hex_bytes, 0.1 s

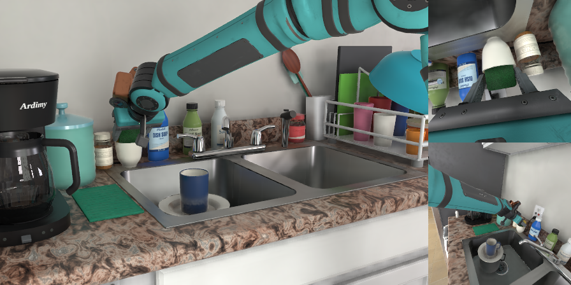R -212 226 1113, -37 60 71, -89 1 -46, 62. Camera 313, 0 22 98, 100 0 0

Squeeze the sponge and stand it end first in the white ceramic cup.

7FB8057ED8008008006EF
